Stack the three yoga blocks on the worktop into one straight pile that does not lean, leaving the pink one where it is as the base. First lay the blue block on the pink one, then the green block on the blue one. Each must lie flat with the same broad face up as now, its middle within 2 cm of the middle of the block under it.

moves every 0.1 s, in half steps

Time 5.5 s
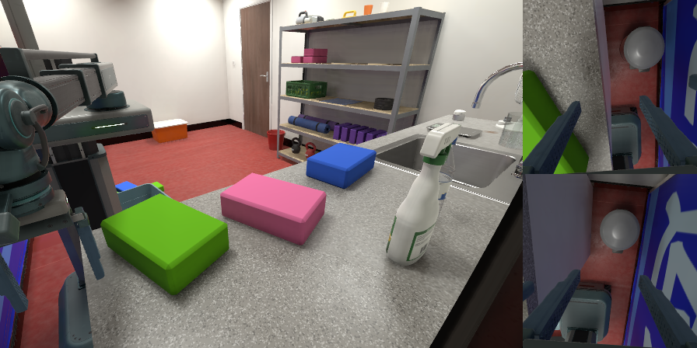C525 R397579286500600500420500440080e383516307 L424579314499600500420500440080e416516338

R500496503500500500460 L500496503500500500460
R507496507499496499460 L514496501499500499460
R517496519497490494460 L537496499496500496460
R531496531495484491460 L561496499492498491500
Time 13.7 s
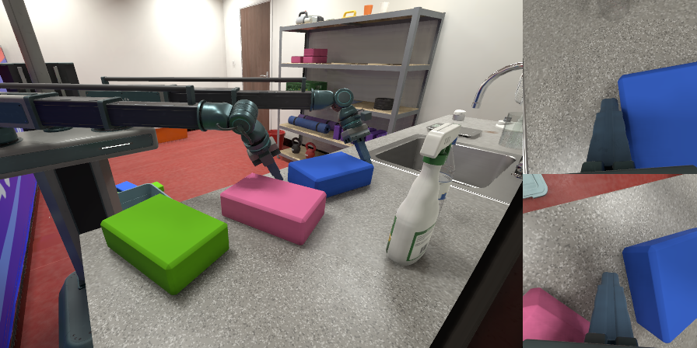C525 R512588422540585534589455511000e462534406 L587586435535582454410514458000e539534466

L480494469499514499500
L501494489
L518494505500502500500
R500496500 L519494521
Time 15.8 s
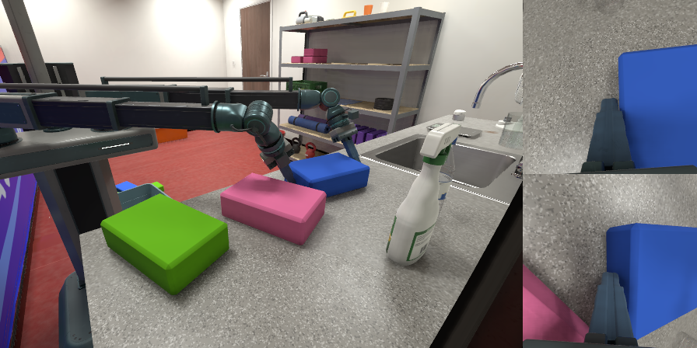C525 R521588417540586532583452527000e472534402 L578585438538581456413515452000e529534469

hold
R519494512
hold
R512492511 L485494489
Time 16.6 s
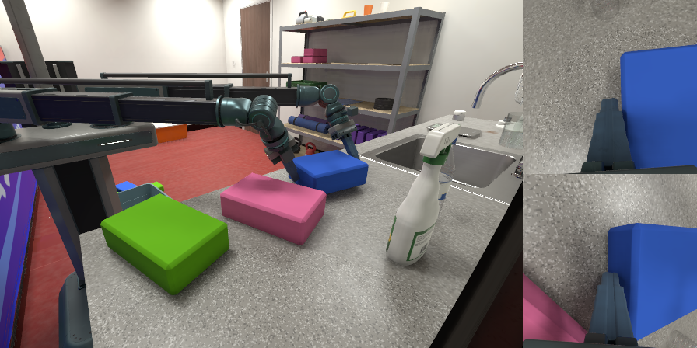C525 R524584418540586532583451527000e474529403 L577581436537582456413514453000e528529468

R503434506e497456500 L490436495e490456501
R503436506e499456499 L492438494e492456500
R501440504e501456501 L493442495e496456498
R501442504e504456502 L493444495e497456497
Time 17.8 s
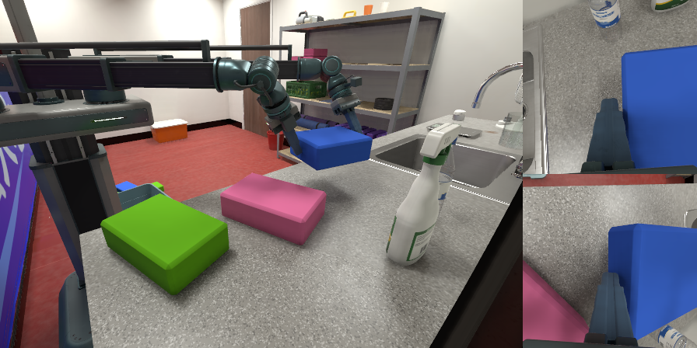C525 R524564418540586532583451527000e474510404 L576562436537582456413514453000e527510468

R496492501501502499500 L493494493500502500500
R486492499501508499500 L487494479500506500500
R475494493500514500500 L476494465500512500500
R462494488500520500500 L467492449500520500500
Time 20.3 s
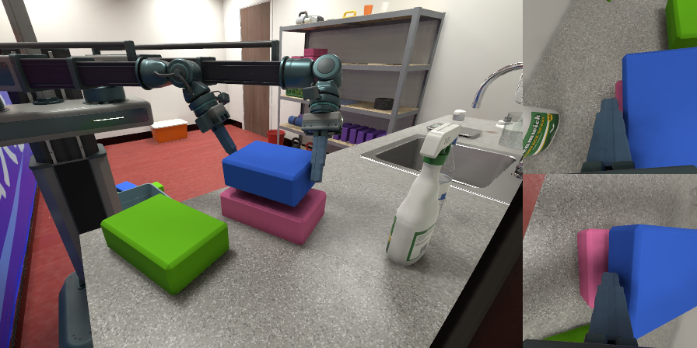C525 R483564400549586484569451446000e427510414 L526561367485582444412514545000e513510413

R497498500 L499498501
R497508500e500514500 L499508501e501514501
R497522500e501526499 L497522503e501526501
R500528500e501532499 L497528503e501532501
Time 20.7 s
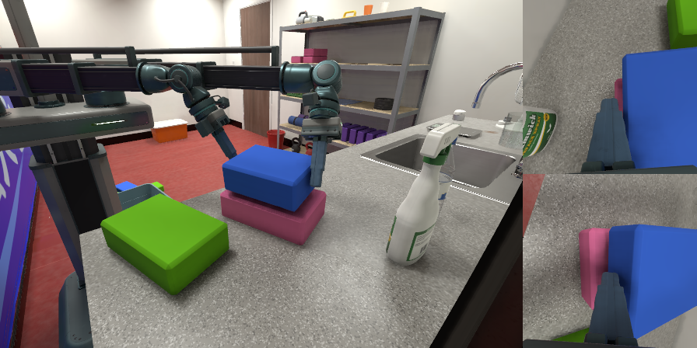C525 R483568400549586484569451447000e427513414 L526565367485582444412514545000e513513413

R500522500e501526499 L496522501e500526500
hold
L496496501
hold
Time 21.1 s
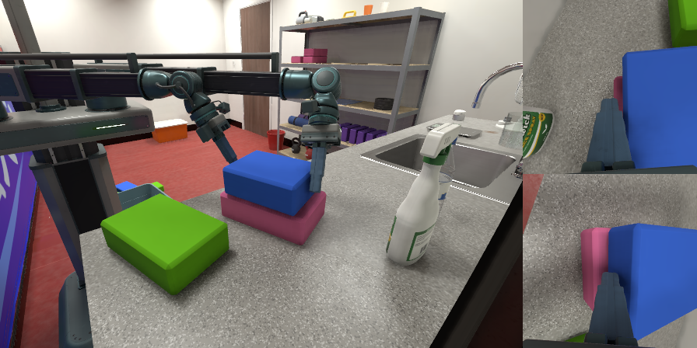C525 R483570400549586484569451447000e427516414 L526568367485582444412514545000e513516413

hold
R496496501 L499496501
R485496508 L509496495
R474496516 L521496487
R465496521 L529496482
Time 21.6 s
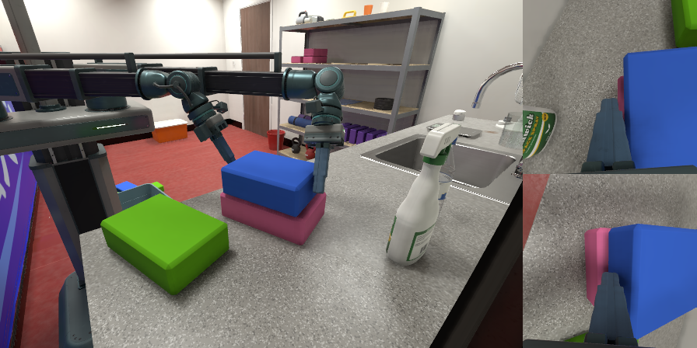C525 R481570401549586484569451447000e424516416 L528568366485582444412514545000e515516412

R465496518 L529494479
R467498503504506499500 L514486474494496503500
R471500486510512499500 L495478467488488505500
R468500470514516498500 L482470457483482508500
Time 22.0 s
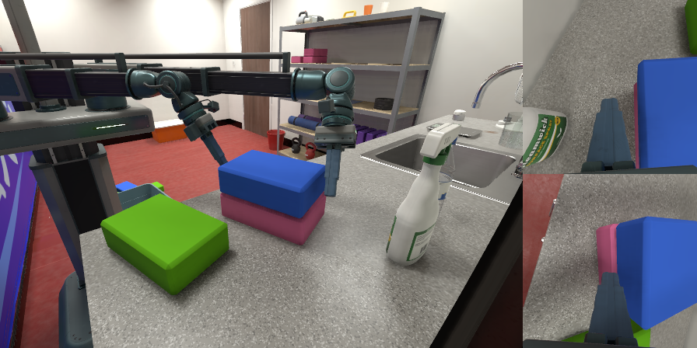C525 R474570402549586485566453442000e418516416 L532566359485579440410514541000e518516409

R462500464517520498500 L477464451480480510500
R458500457520524498500 L469462450479478513500
R459500451520526498500 L461460454479476516500
R459500445521528497500 L451464463482476516500
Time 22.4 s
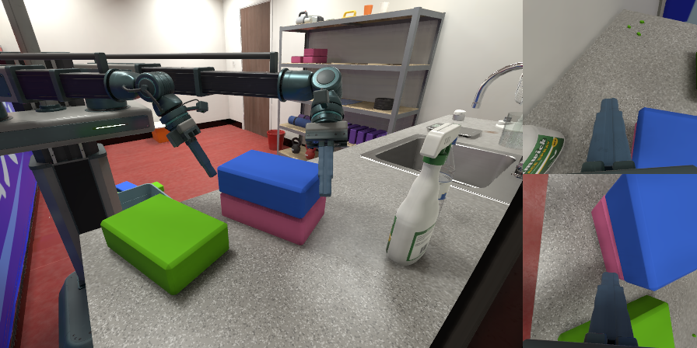C525 R467571394548587489556460427000e411516406 L527560350488569429404510526000e510516407

R460500444523528498500 L443472476488474516500
R460498444523528498500 L434482489493474517500
R462498443523528498500 L429490502499474517500
R462496443521528500500 L426500516505474517500
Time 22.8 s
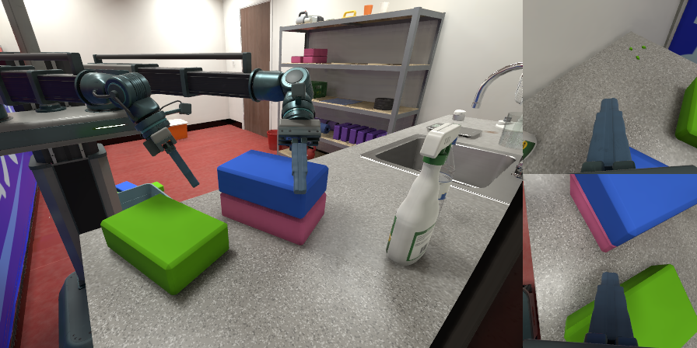C525 R457572380548588494535475410000e404516393 L512556346496563422400497503000e493516408

R462496443521528500500 L422508524508476517500
R462498443521528500500 L423512531509476519500
R462498443521528500500 L427516536512476519500
R462496443521528500500 L427516536512476516500
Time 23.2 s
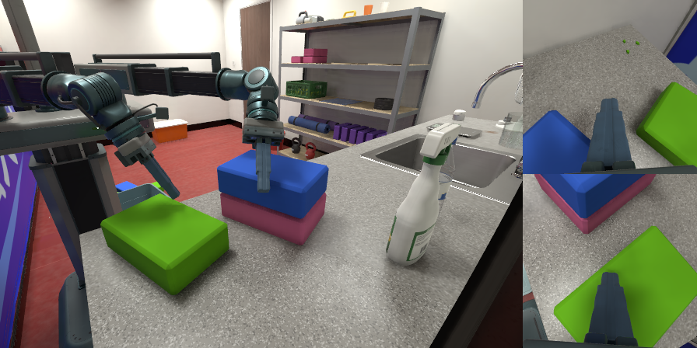C525 R449572368547588499514491401000e397516381 L496559352501568427403483484000e474516412

R462496443521528500500 L424516536512474516500
R462496443521528500500 L422516536510474518500
R463496441521528500500 L419514533510476518500
R463496441521526500500 L419516535512476516500
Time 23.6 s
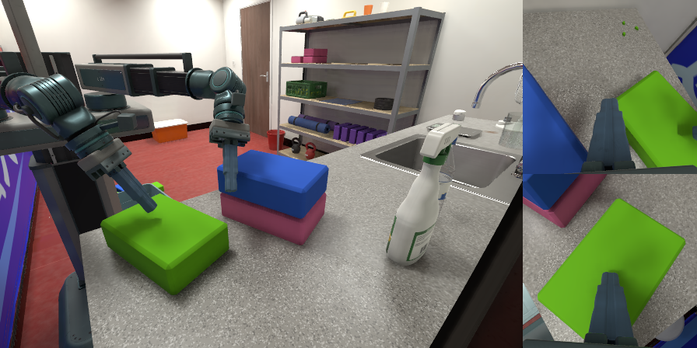C525 R441571355548588503493508401000e390516367 L479563360505574433411473463000e456516417

R463494444523526501500 L422516538513474518500
R463494444523528501500 L430516542513474518500
R465494443520528501500 L441516548513476518500
R466494447520526501500 L455514549512478516500
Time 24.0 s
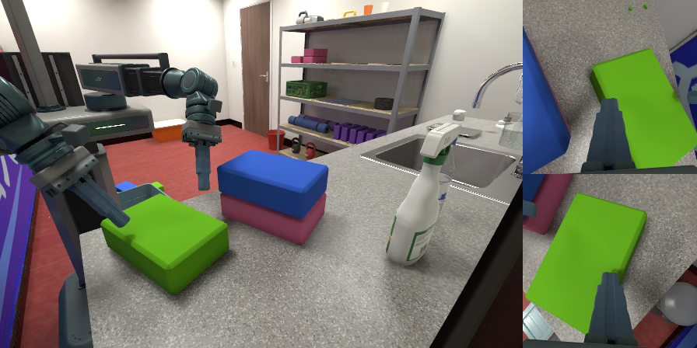C525 R433571342549587508472524407000e384516354 L465567369507581442424467444000e440516422

R470494452518524502500 L468512548512478513500
R475496463514518501500 L479510540509482510500
R483496475510512499500 L487506528507488507500
R489496488 L492502515
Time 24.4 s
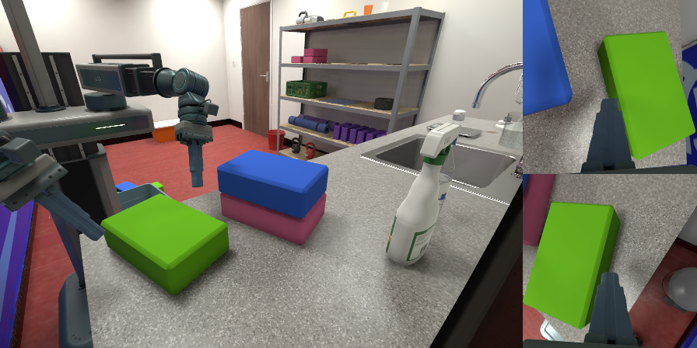C525 R428570334550586511459534415000e379516345 L460570378508586449435465432000e435516426

R497496497501502501500 L497498505
hold
hold
hold
hold
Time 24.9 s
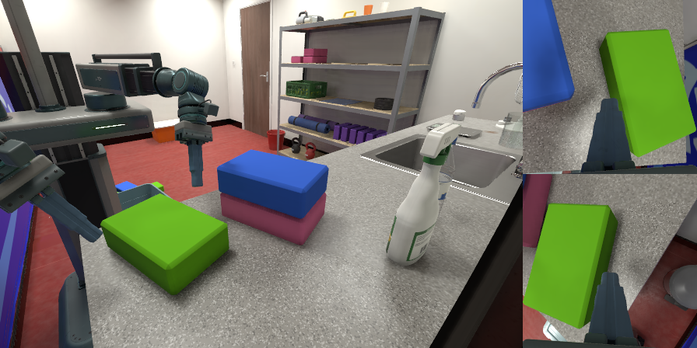C525 R428570333550586511458535416000e379516345 L459570378508586450436466432000e435516426

R499502501 L499502501
R499514501e499518501 L499514501e500518500
R499530501e500532500 L499532501e501532499
R499544501e501542501 L499544501e502542496
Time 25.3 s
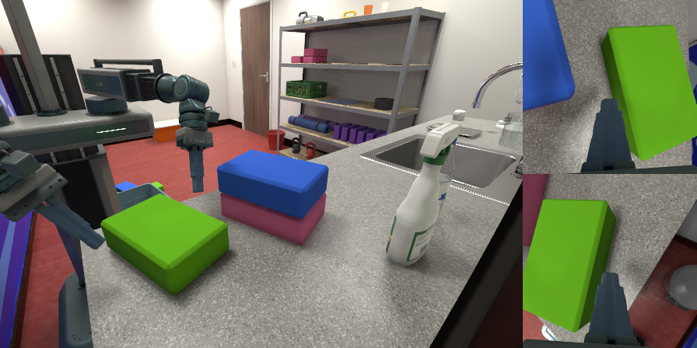C525 R428575333549586511458534416000e379520345 L460575378508586450436466432000e435520426

R497552500e504544502 L497552500e502544493
R497552500e504544502 L497552500e502544493
R499546501e501544501 L499546501e501544499
R499534501e493542501 L500534503e501542507
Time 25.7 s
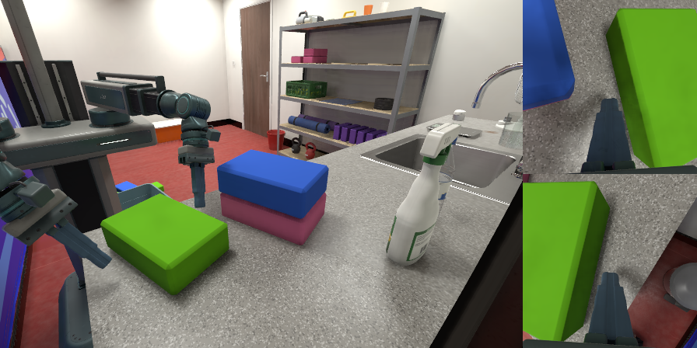C525 R428586333549587511458534416000e380530345 L460586378507587450436466431000e435530425

R499516501e493524501 L497518503e500524506
hold
L499494501
hold
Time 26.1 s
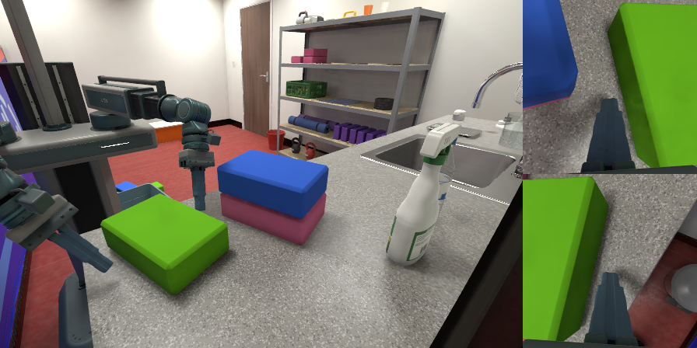C525 R428587333550586511459535416000e379533345 L459587378508586450436466432000e435533426

hold
R512496522 L488498484
R525496540 L479498471
R524496535 L479496471
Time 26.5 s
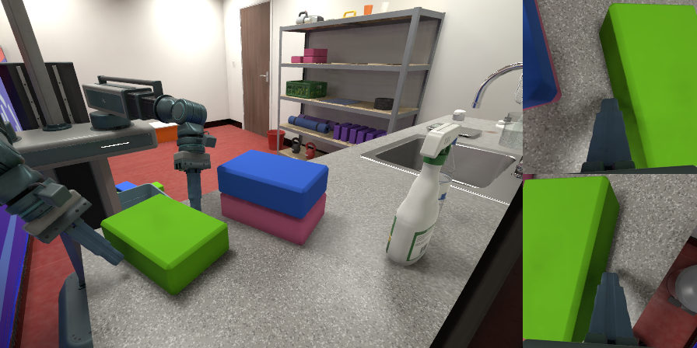C525 R432587338550586511459534416000e382533348 L457587374508586450435466432000e433533423

R517496528 L481496476
R512496522 L485496481
R514496525 L483496478
R513496523 L484496479
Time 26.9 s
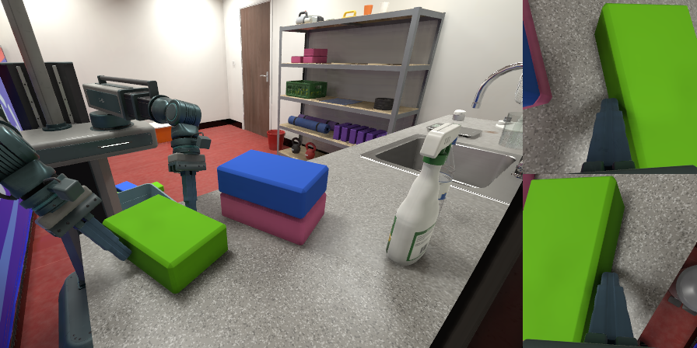C525 R433587340549587509457533416000e384533351 L455587372509586451436467431000e431533420

hold
hold
hold
hold
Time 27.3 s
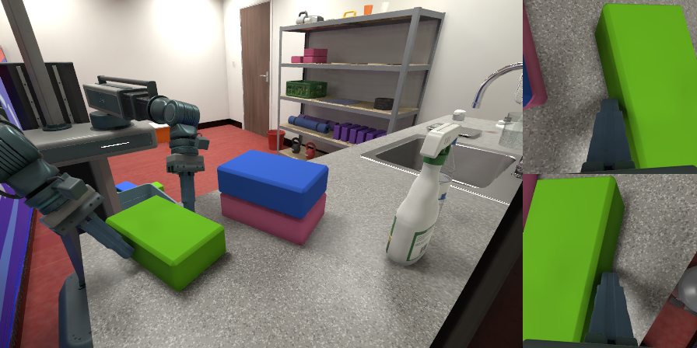C525 R434587341549586510458534416000e384533352 L455587371509586450436467431000e430533420

R504490510e503494503 L493490493e500494494
R502478509e503482503 L493478493e502482496
R502462509e501468501 L493464495e502468496
R502450509e499460501 L495452497e500460500
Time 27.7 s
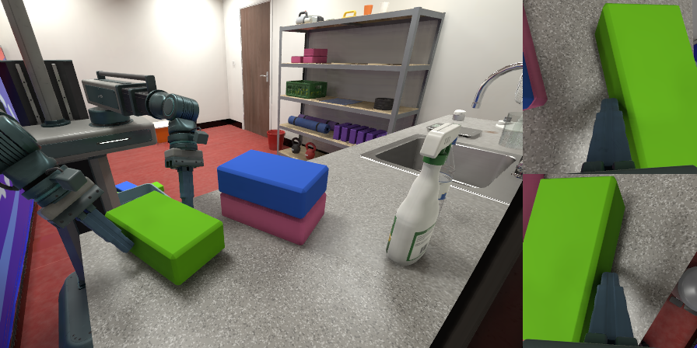C525 R434584342549586510458534416000e384529352 L454584370508586450436467431000e430529419

R501442507e496456501 L495442497e501456504
R501436504e492456500 L495438497e498456507
R500438506e494456500 L495440497e500456506
R500444506e499458501 L496444498e501458501
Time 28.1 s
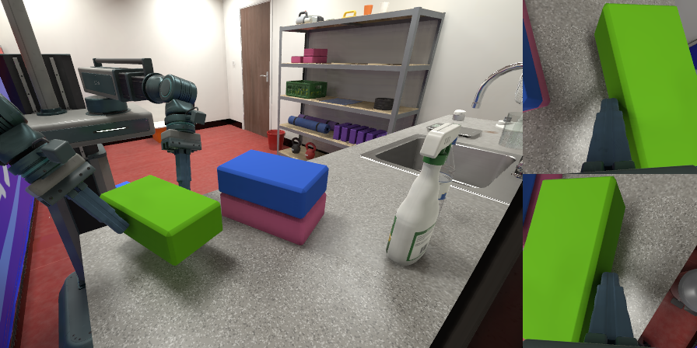C525 R434572342551585511459535416000e384519352 L454572370508585448435465432000e430519420

R501444504e500458500 L497444500e501458501
R501444504e500456500 L497444500e501456501
R500442506e497456500 L496444498e501456501
R498444504e497458500 L496444498e501458501
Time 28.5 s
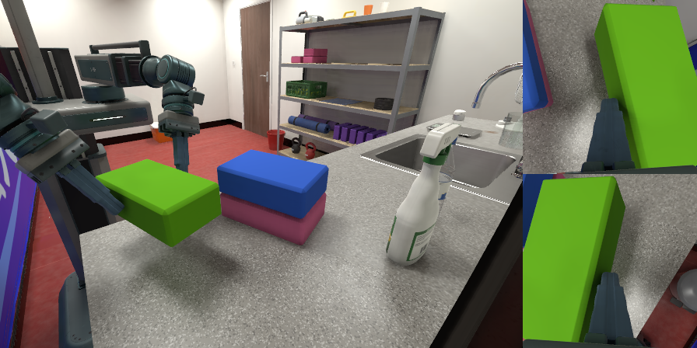C525 R434562342551585511459535416000e384509352 L454562370508585448435465432000e430509420

R500444503e500458500 L496446498e501458499
R500446503e500458500 L497446500e501458499
R500444506e499458501 L497444500e501458501
R500448506e501458501 L497448500e501458499
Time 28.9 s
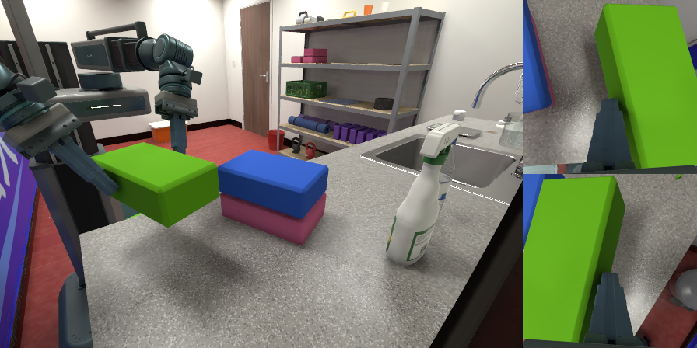C525 R434552342551586511459535416000e384499352 L454552370508585448435465432000e430499420

R500458503e506458500 L497458500e503458492
R500472503e506472500 L496472498e503472495
hold
L496496498499500501500
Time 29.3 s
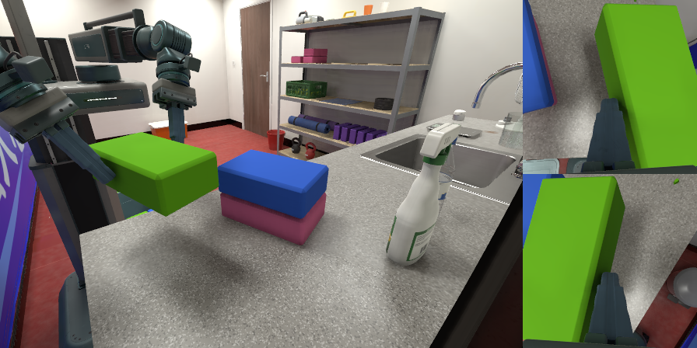C525 R435548342549587510458534416000e385493352 L454548370508586450436466431000e430493419

L497498500
hold
hold
R514494512 L511496509
R533494522 L529496517
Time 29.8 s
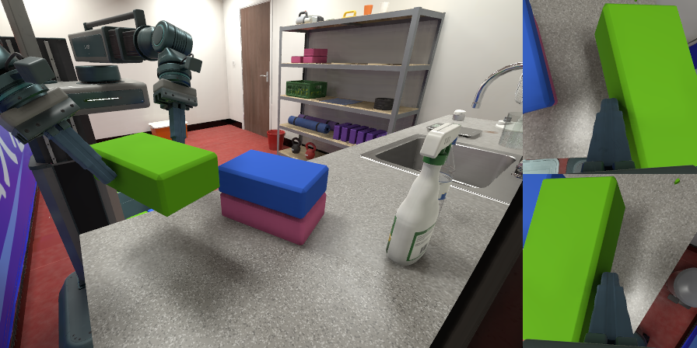C525 R436548343549586510458534416000e386493353 L455548371508586450436466431000e432493420

R552496531 L549496528
R567496539501498499500 L563496537500498500500
R581496545501496499500 L574496544
R588496550 L582496547499498501500
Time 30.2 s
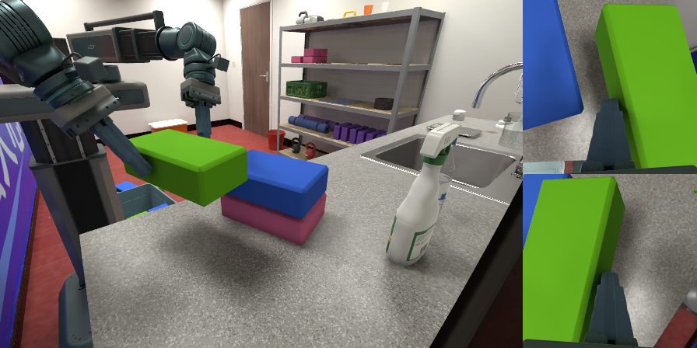C525 R450548350549586511459534415000e399493358 L469548378508586450436466431000e443493425

R591496553500498497500 L587496548
R591494553500498497500 L585496550500498500500
R592494552 L585496550
R591494550501496499500 L584496548500498500500
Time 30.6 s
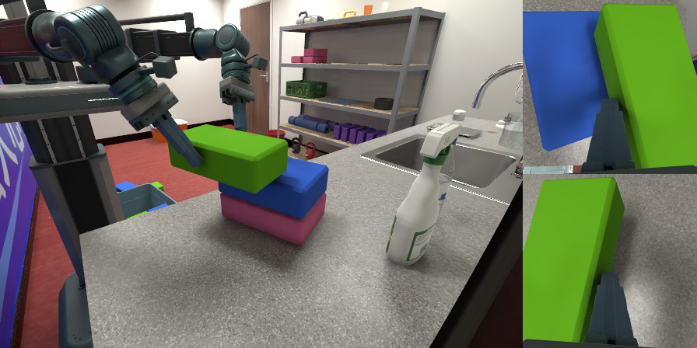C525 R467548359549586511460534415000e417493366 L486548388508586450438466430000e461493432

R588496550 L582496547
R580496547 L577496544499498499500
R566498540497500500500 L563498537503496497500
R552500531494500503500 L548500529506496495500
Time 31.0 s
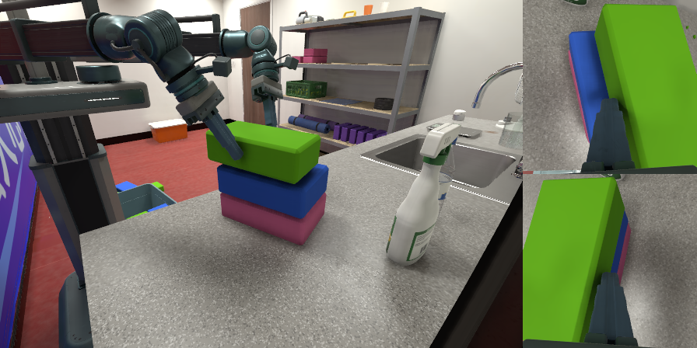C525 R488548369548587511461532414000e434493373 L506548398510587451439467428000e476493439

R536504522491504505500 L530504519509494492500
R521506514487506506500 L518506511513492491500
R508504509485506508500 L507504505513492491500
R500500506487506506500 L499500501512494492500
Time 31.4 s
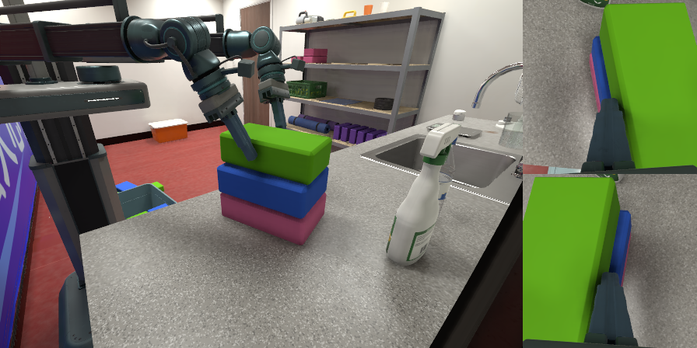C525 R493550372543590500456522413000e442494381 L512550402518590460441478422000e477494437

R498498504 L494498500507498496500
L495496497501500499500
hold
hold
hold
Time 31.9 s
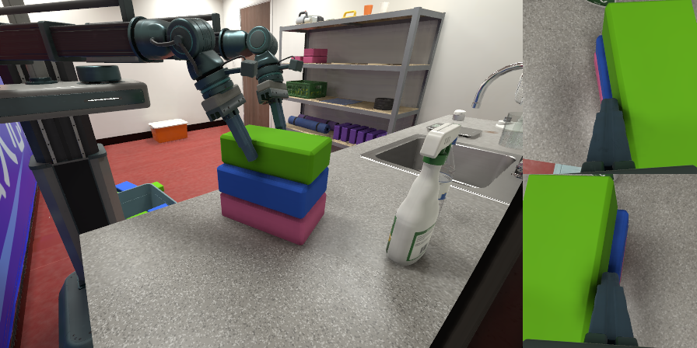C525 R493551372542591497454518413000e443493383 L512551402521591464442482421000e475493435

R492496494 L501496507
R485496484500500500500 L506496519
R480496472 L513496529
R475496469 L514496533500500500500
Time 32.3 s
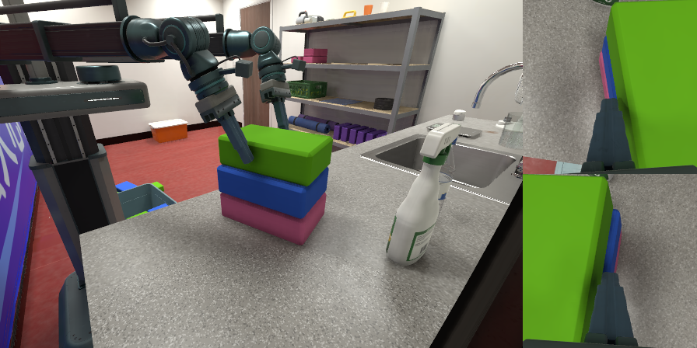C525 R491551368542591497454518413000e441493380 L514551406521591464442481421000e477493438

R467496473 L504498540
R459496481501500501540 L489498548503500500540
R447496483500500503540 L478498563504500502540
R437498478500500503540 L473500575504498502540
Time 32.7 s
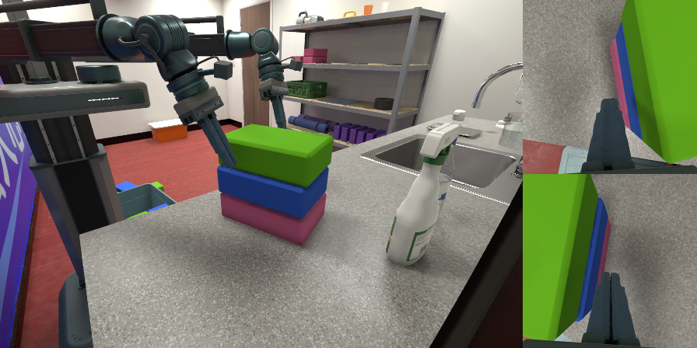C525 R481551364541591497454518413008e434493376 L513551418520592465442483420000e476493447

R432498475500500503540 L472500582506498500540
R429498475500500503540 L471500585506500500540
R432498475500500503540 L473500581504500502540
R437498478499500501536 L476502572504500502540
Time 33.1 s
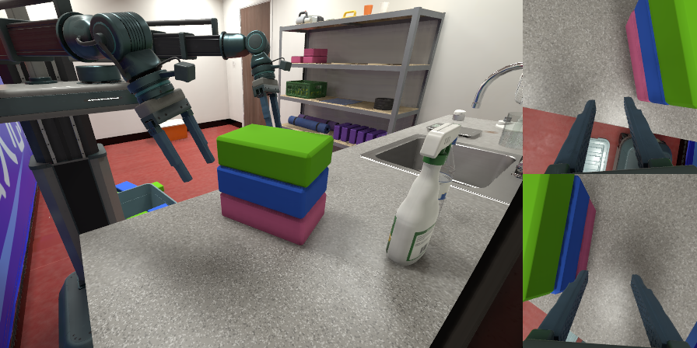C525 R468551359539592497454517413058e421493372 L508552434519593468442485420038e471493460

R453498483 L480500556506500500540
R465498488501502501500 L485500540503500500528
R481498493 L492498521503498500500
R493498498500500500500
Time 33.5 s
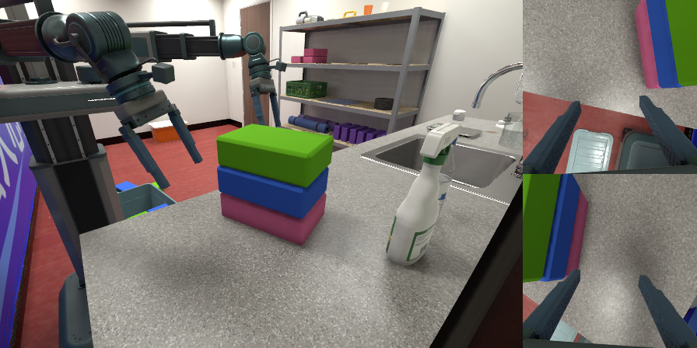C525 R461551356539592497453517413080e414493370 L505552443519594471443487419080e468493467

R497496500 L497496500500500500500
hold
hold
hold
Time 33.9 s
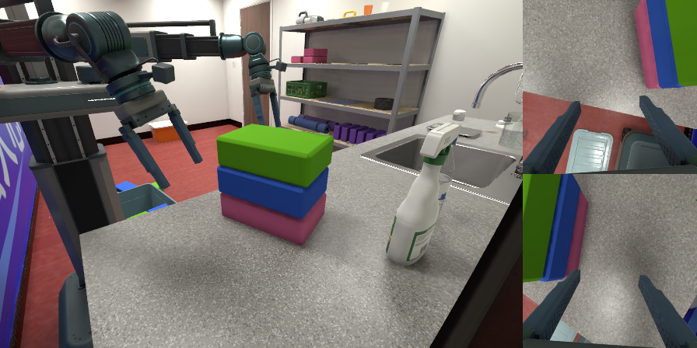C525 R461551356539592497453517413080e414493370 L505552443519594470443486419080e468493467

hold
hold
hold
hold
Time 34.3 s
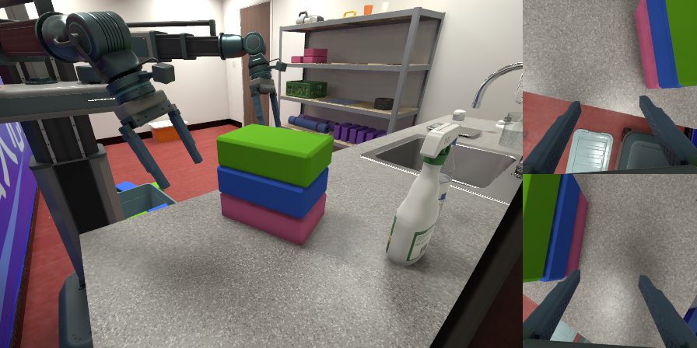C525 R461551356539592497453517413080e414493370 L505552443519594471443486419080e468493467

hold
hold
hold
hold
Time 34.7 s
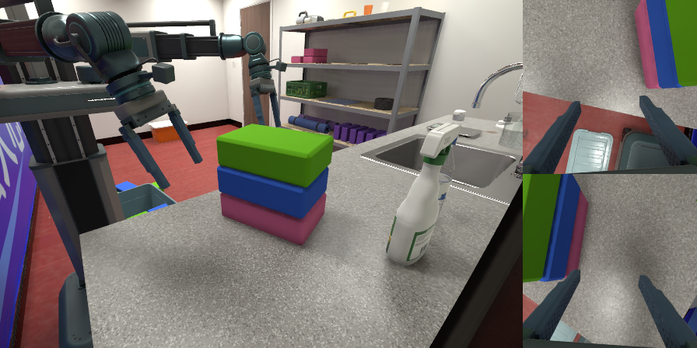C525 R461551356539592497453517413080e414493370 L505552443519594471443486419080e468493467

done
